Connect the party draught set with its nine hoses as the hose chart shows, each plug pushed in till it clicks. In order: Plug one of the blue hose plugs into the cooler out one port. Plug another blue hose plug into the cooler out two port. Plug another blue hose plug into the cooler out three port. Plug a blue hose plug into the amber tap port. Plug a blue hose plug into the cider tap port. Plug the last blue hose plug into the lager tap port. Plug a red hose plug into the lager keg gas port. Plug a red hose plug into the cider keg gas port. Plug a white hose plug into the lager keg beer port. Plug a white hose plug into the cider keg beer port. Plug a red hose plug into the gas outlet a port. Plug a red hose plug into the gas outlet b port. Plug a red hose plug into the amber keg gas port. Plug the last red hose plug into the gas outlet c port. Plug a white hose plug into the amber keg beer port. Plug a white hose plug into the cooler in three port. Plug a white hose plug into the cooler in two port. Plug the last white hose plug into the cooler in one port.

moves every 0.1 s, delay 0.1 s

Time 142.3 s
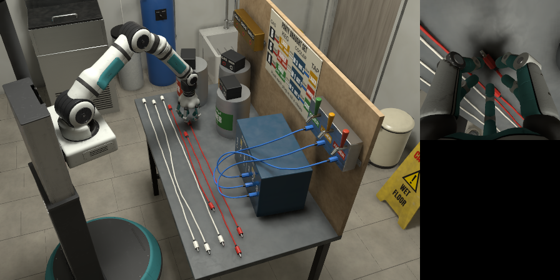C543 R476847672498600506530507405042t500471647i527491646m517524647r483524647l472491646e429708622

R499521503
R499515501t500502500i499501500m499498500r501498500l501501500
R499510500t500505500i496502500m497495500r503496500l504502500
R499507501501500500500t500505500r503496500
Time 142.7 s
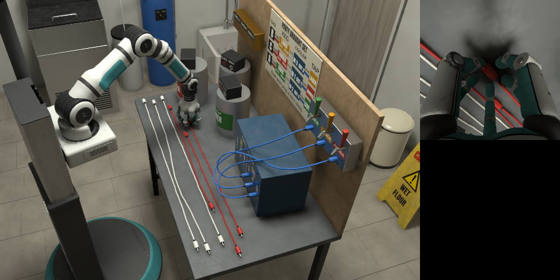C543 R476856674498600506530507405042t500471647i527491646m517524647r483523647l472491646e431714625

R499504500502500500500t500499500i496501500l505501500
R499501499504500501500t500501499i498500499m498498499r501498499l502500499
R500499497509500503500t500501500r501498499
R500497496514500505500r501499499
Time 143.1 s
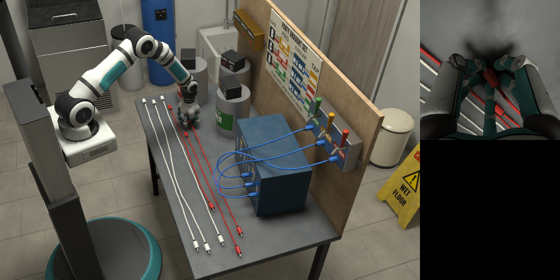C543 R475858674497600509530510405033t500475646i523492646m515519647r485520647l477492646e432715625

R501496495517500506500
R501496494518500506500
R502496495518500505500
R502495496518500505500
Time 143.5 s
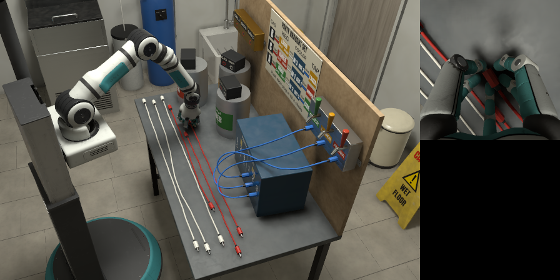C543 R475857673489594532528534410031t500476646i523492646m514519646r486519646l477492646e437714618

R501496495518500506500
R501496495518500506500
R501496495518500506500
R501496495517500505500
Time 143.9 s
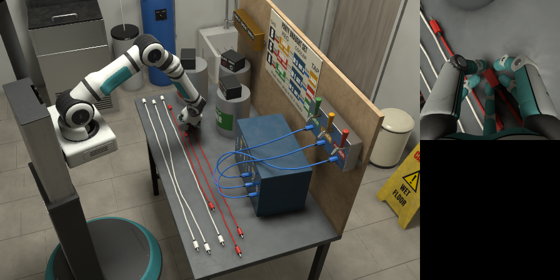C543 R476855673482581555524558422031t500477646i523492646m514519646r486519646l477492646e443716611

R501496495517500505500
R501496496517500505500
R501498497511500503500
R500499498
